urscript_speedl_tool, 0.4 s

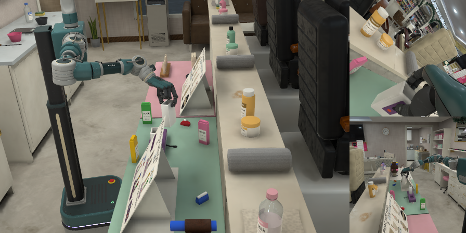R -66 754 1597, 15 94 -29, 91 -25 -33, 33, tips 18 18 126, 20 67 125, 3 66 125, -10 40 66, -21 39 60. Base. Camera 1812, -2 45 89, 100 5 0

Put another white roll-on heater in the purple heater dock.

speedl(in_tool([0.142, -0.158, -0.053, -0.08, 0.07, -0.37]), a=5)
rq_move(206)
set_thumb([0.000, 0.000, 0.000])
set_index([0.000, 0.000, 0.000])
set_middle([0.000, 0.000, 0.000])
set_ring([0.000, 0.000, 0.000])
set_little([0.000, 0.000, 0.000])
set_base([0.000, 0.000, 0.000])
